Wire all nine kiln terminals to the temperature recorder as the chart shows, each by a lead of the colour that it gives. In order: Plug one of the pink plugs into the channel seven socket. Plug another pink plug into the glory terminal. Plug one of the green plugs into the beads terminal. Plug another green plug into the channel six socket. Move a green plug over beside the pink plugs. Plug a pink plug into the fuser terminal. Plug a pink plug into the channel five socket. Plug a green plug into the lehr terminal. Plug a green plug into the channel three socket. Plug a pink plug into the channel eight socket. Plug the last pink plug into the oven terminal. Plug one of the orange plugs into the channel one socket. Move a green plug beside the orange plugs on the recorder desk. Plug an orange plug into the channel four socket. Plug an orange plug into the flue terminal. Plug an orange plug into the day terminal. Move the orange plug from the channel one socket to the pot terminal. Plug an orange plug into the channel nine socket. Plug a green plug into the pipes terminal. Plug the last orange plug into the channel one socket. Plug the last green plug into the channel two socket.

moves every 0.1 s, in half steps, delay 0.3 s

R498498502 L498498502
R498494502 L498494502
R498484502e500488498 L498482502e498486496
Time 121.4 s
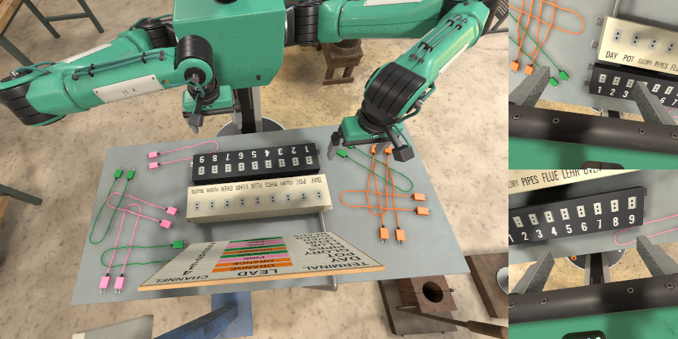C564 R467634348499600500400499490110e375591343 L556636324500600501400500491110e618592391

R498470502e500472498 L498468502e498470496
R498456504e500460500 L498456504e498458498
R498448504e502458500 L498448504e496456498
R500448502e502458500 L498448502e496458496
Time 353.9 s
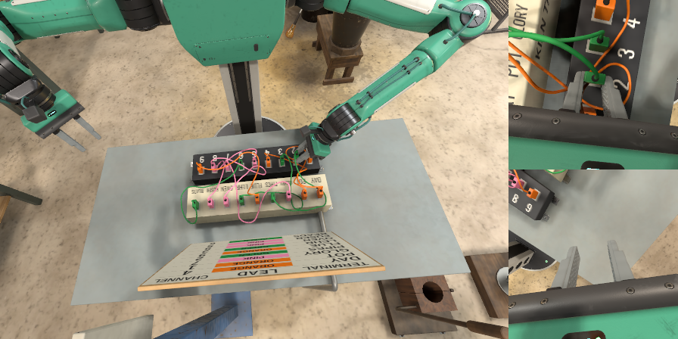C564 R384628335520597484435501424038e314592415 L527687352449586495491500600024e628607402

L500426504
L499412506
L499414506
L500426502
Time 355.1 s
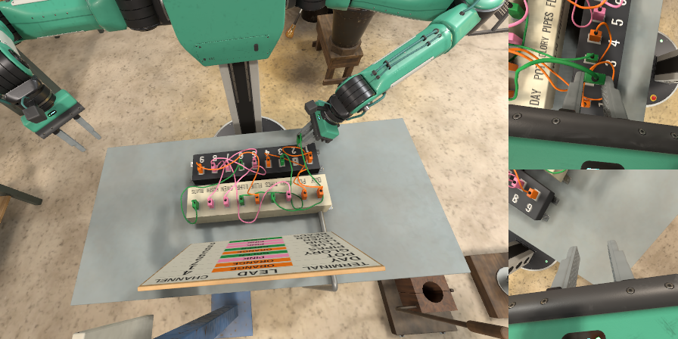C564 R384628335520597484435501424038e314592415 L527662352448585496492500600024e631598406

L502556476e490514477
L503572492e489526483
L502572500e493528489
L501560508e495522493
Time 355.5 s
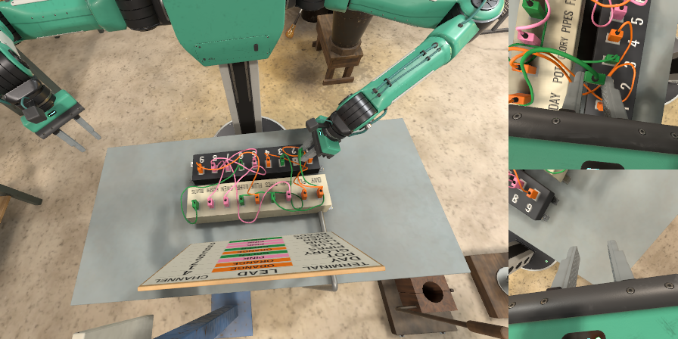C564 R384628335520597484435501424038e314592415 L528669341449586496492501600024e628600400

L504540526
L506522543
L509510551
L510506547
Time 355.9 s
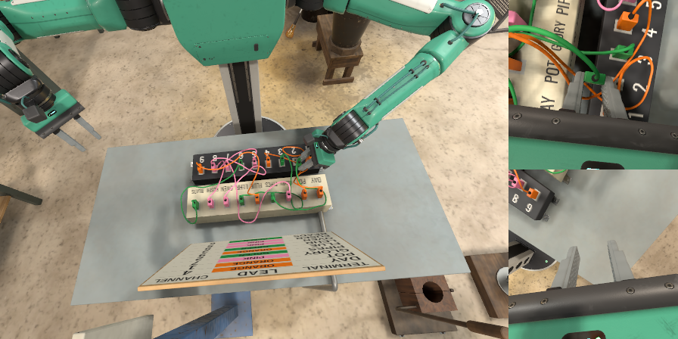C564 R384628335520597484435501424038e314592415 L528684342449586495492501600024e626605397

L510510527
L509514507
L505508490
L496502480
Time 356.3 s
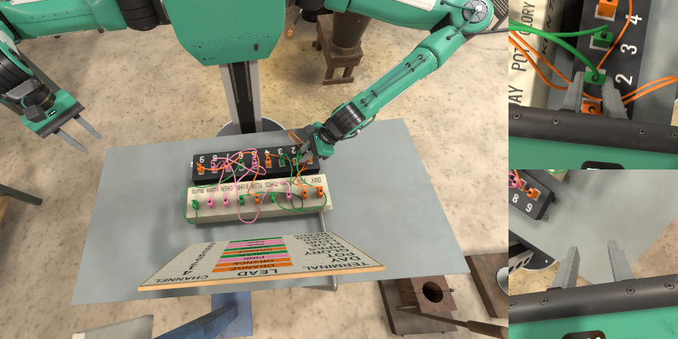C564 R384628336520597484435501424038e314592415 L530686352449586495492501600024e629606403

L486500473
L481500466
L479498466
L478498472e481498462
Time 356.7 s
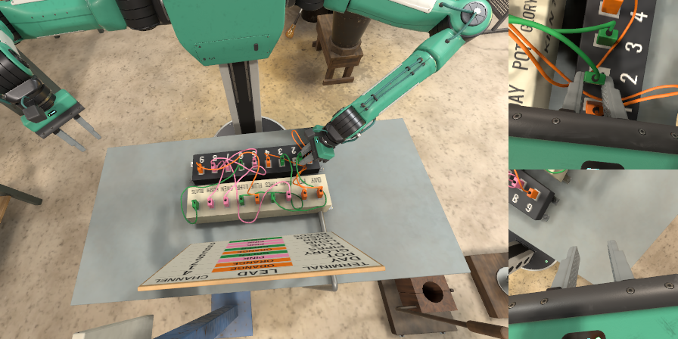C564 R384628335520597484435501424038e314592415 L530688349449586495492501600024e629607402

L475498486
L476498500
L494496518
L517494534
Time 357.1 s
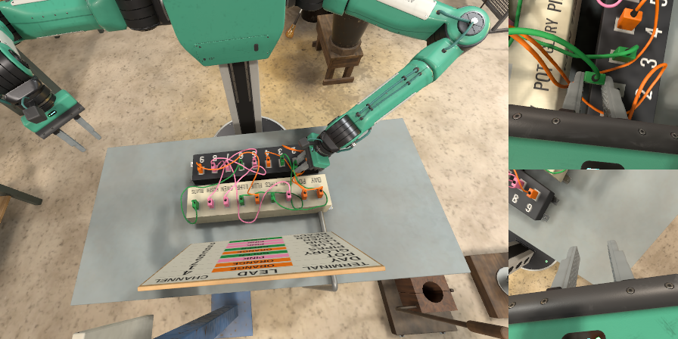C564 R384628335520597484435501424038e314592415 L525688342449586495492501600024e625608395

L526494547
L524496548
L513500531
hold
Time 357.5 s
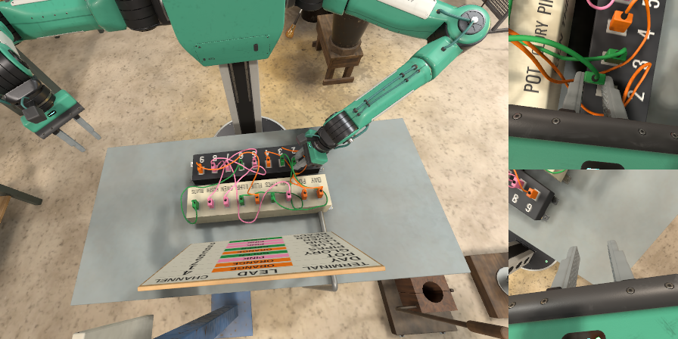C564 R384628335520597484435501424038e314592415 L525687346449586495492501600024e625608395

L500500502
hold
hold
hold
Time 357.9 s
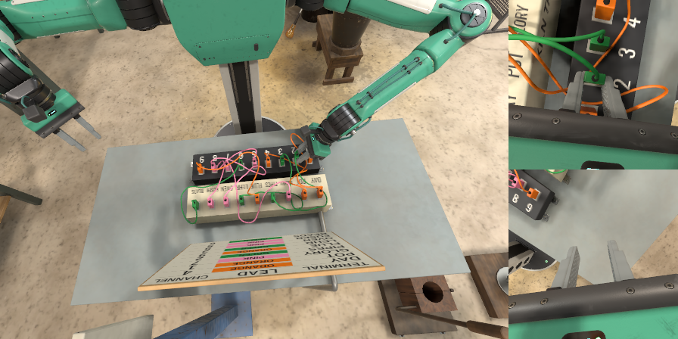C564 R384628335520597484435501424038e314592415 L527687352449586495492501600024e628607401

R528504507498500500462
R559512511
R587520514502494502500
R605524518504488504500e524478412
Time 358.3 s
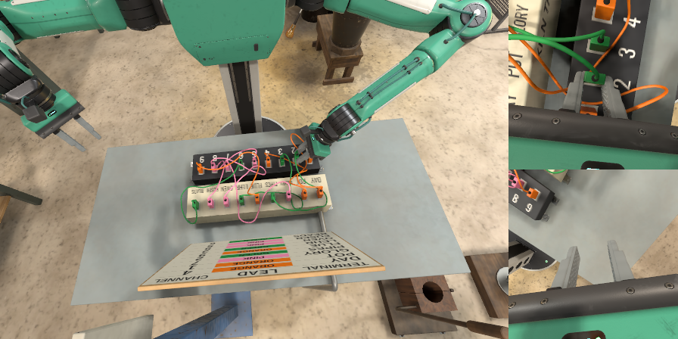C564 R385628335520597484435501424038e314592415 L527687352449586495492501600024e628607401

R619526521504484504500e534472395
R622526523504482504500
R622528523503482506500
R623528521503480506500
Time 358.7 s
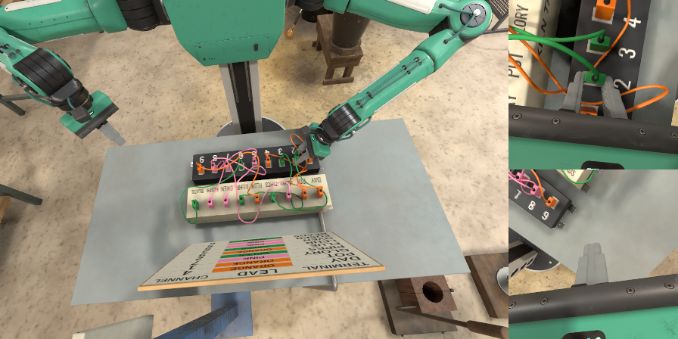C564 R405633339519597486439500420000e317589402 L527687352449586495492501600024e628607401

R621526521503476506500e592482372
R621526521503476506500e607480377
R623528521503476506500
R621528521503476508500
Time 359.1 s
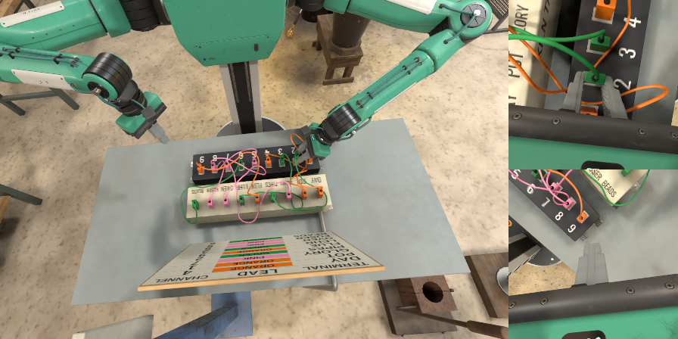C564 R432640343515598492452500412000e331584374 L527687352449586495492501600024e628607401

R619528519503476508500
R621530519501476508500e646504421
R619530517501476506500e644506439
R615534516501476506500e641516454
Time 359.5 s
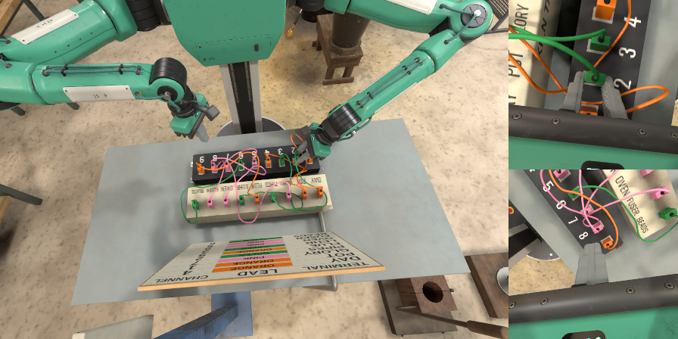C564 R459646347509600497469500405000e357582348 L528687352449586495492501600024e628607401

R615540514501476508500e642524465
R611548512499478506500e639528478 L498496502
R595568513499480506500
R578584509499482506500
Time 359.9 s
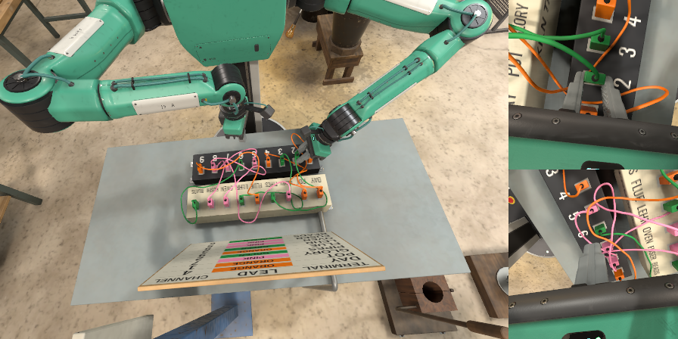C564 R486654351503600500488500401000e390584333 L528688352449586495492501600024e628607401

R550592504500486504500
R522596502498488502500
R506584501
R498562500500498500500e512536505
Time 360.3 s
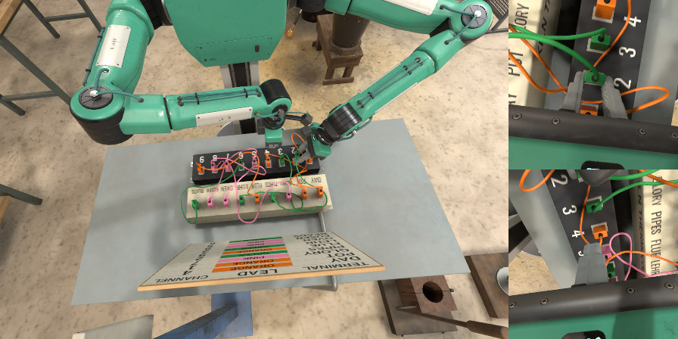C564 R506670354497600500503500400000e418592330 L528687352449586495492501600024e628607402

R496534500e506516503
hold
hold
hold
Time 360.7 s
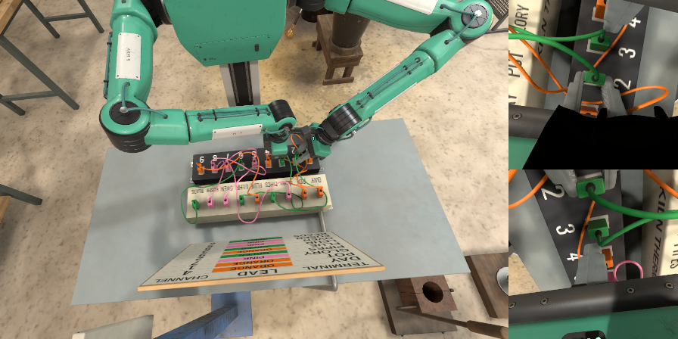C564 R508687354496600500507500400000e424603331 L528687352449586495492501600024e628607401

hold
hold
hold
R496498502
hold
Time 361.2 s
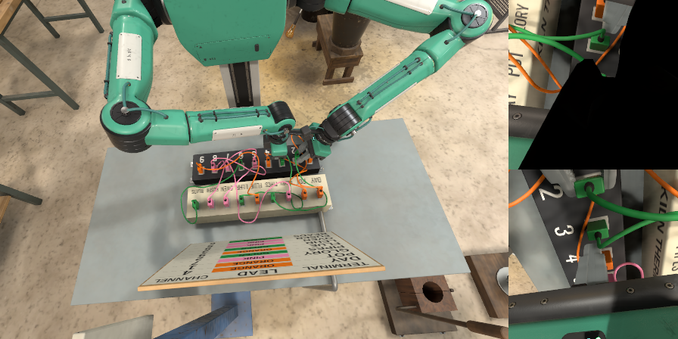C564 R508687353496600500507500400000e424603331 L528687352449586495492501600024e628607401

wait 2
R496516504
R491532505
R494532503500498498500
R496522502
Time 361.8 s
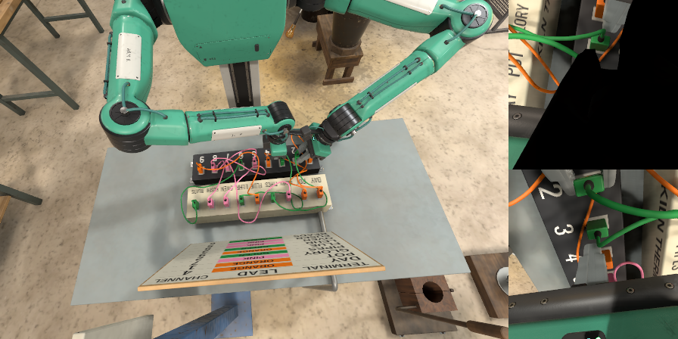C564 R508687353496600500507500400000e424603331 L528687352449586495492501600024e628607401

R498512504
R497506508
R496502520
R491502535
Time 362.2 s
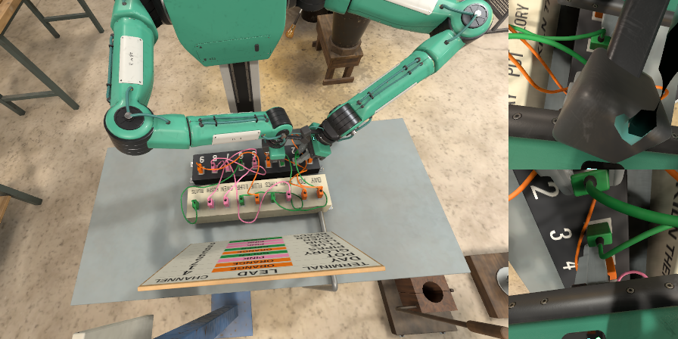C564 R507693354497600500508500400000e424608331 L528687352449586495492501600024e628607401

R484502543
R476502544
R469502537e490498499
R467502527
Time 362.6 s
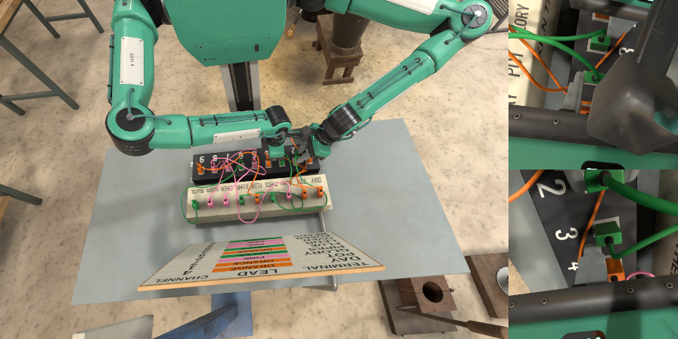C564 R506694357497600499507500400000e424608331 L528687352449586495492501600024e628607401

R474502518
R483502509
R489502505
hold
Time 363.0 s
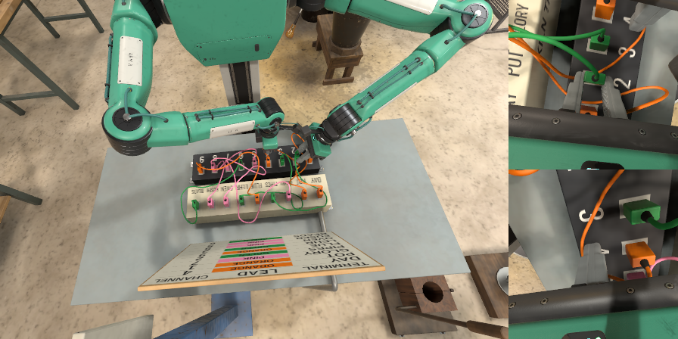C564 R501694364497600499508500400000e421608331 L528687352449586495492501600024e628607401

R496502504500500502500
hold
R494502503
R488502505
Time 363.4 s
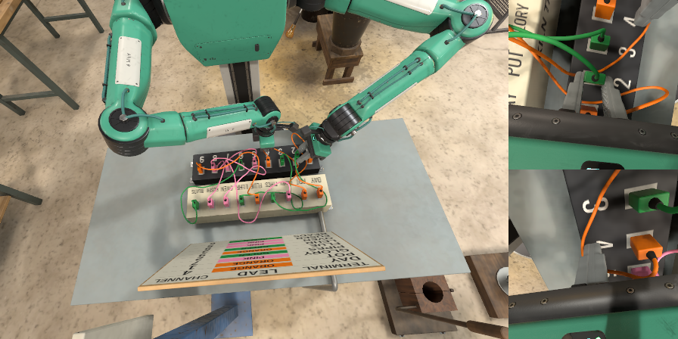C564 R499694365498600499508500400000e420608331 L528687352449586495492501600024e628607401

R479500506
R476500504
R478500502
R486500503
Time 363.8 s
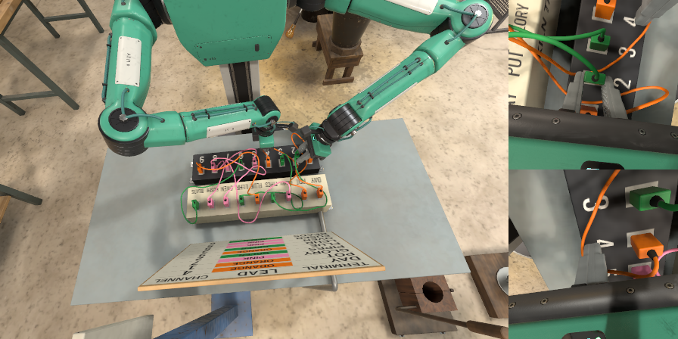C564 R499694365497600499508499400000e419608331 L528687352449586495492501600024e628607401

hold
hold
hold
L496496504502500500500
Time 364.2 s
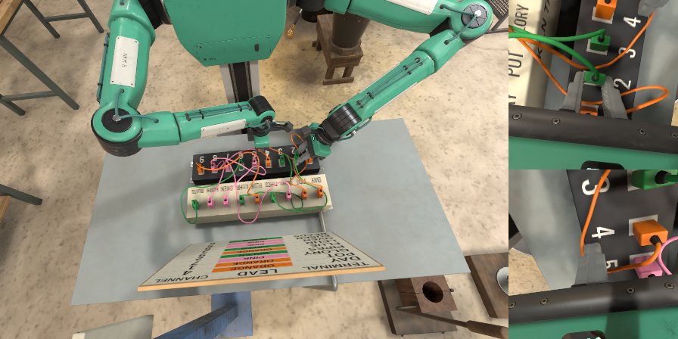C564 R495694366497600499508500400000e416607331 L528687352449586495492501600024e628607401

L496498504
L498504502
L498510502
L498512502
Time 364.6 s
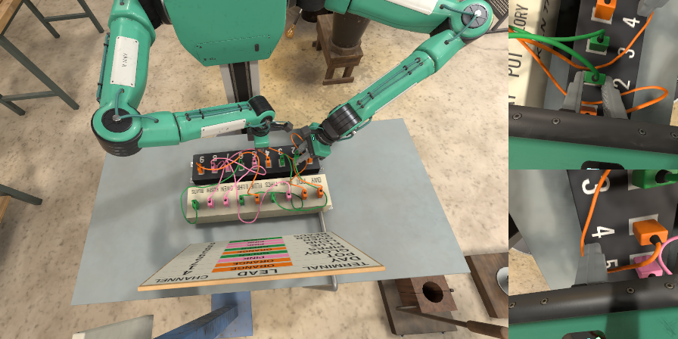C564 R495694366497600499508500400000e416607331 L527687352449586496492500600024e628607401

L498514502
L500520502
L500524502
L500524502
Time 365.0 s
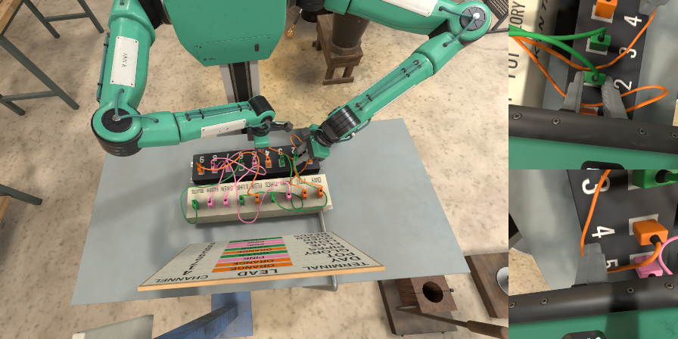C564 R495694366497600499508500400000e416607331 L527689352449586496492500600024e628608401

L500522502
L500514502
L500506502
L500498502
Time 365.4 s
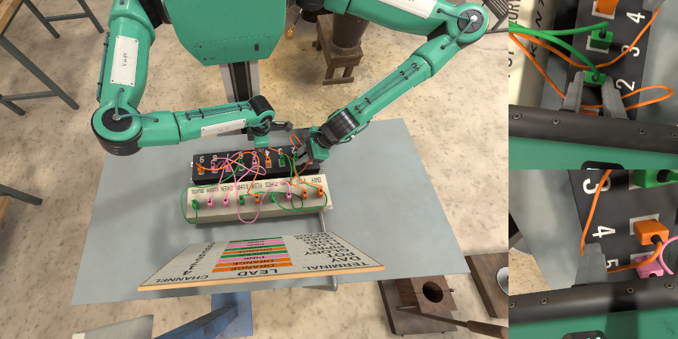C564 R495694366497600499508500400000e416607331 L527692352448585496492500600024e628609401

L500496502
hold
hold
R509498493 L500496502500500498514
R521494486 L502490502
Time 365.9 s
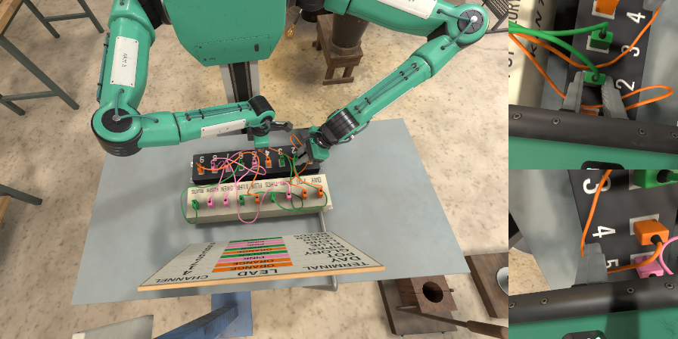C564 R495694366497600500508500400000e416608331 L527692352449586496492500600024e627609400

R530486485 L512470503
R531472485 L526446504498496500500e515470530
R521448490 L540422504500488496500e524458546
R508426497 L552406503501480492500e527454561
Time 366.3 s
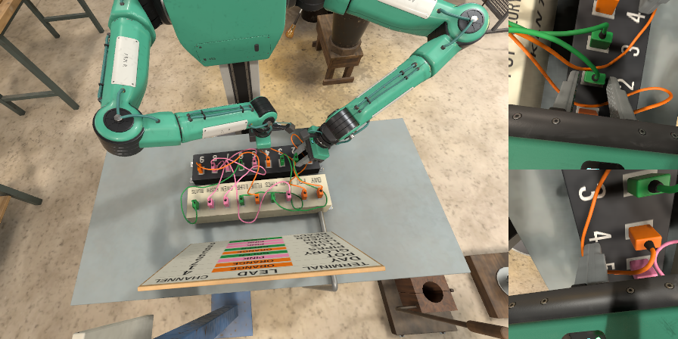C564 R497694364496600500508500400000e418607331 L528691352449586496492500600038e628609401

R496410502 L564402502501472490500
R486406505 L576406501503466488500
R474422502 L582412499505462488500
R462438499500502500500 L589416496507460489500
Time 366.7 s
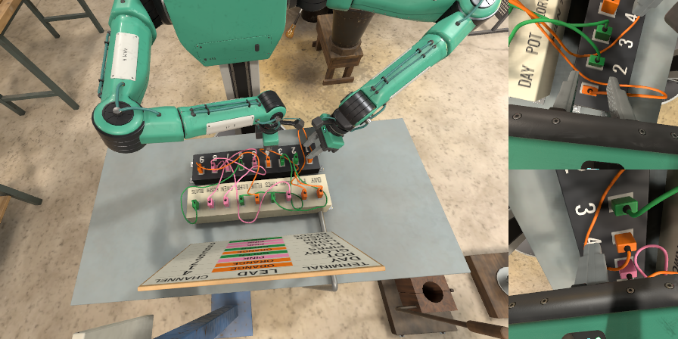C564 R502684362497600499508500400000e420601330 L537675352452587491483501599038e633600411

R440442495500508498500e434458502 L591420496507462487500
R419438491501512494500e405454509 L595420498507462487500
R405438487501516492500 L597422499509462489500
R397442485501520492540 L597424499509464491500
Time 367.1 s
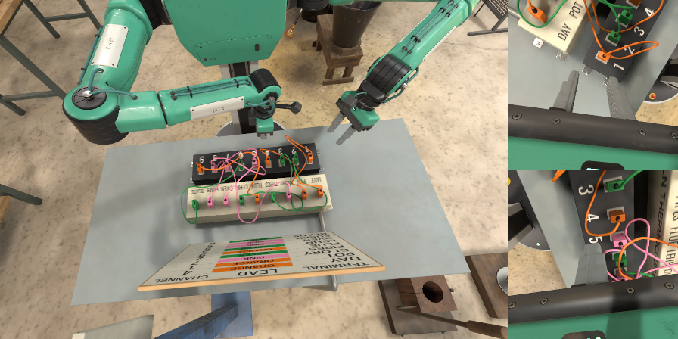C564 R497666362497600499507499400000e413591330 L555655352464592482456500590038e637594429

R391446480501524492540 L594430500507470491500
R389454480501524492540 L588442502507476493500
R388458478499526492526e359484570 L574456501504486496500
R386462478499528492500e358488586 L558470499502494498500
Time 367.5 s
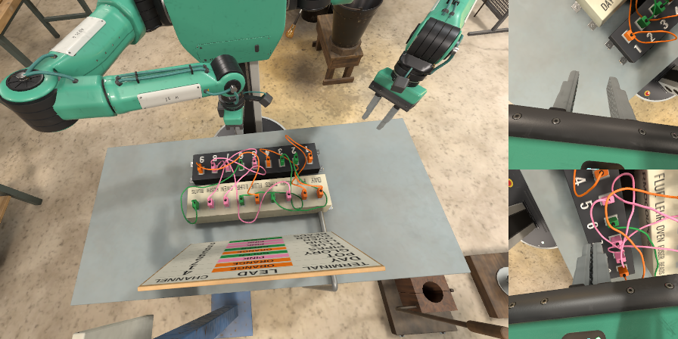C564 R477653359502600499495499400012e387583334 L577638351477595479433500574038e637593441

R388464476497528492500e367500596 L532486499
R386466474497528492500e376508609 L510496501
R384468473497526492500
R384470473497526492500
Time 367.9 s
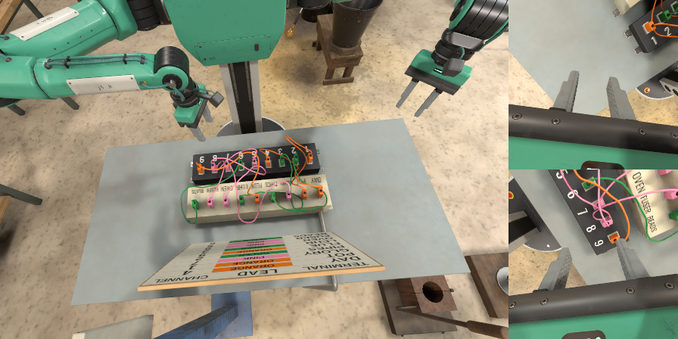C564 R453643353509600497475500403060e355579349 L594628351482596480424500566038e637592447

R384472473497526492500
R384474471495526493500
R384476471495524493500
R386478472496520496500
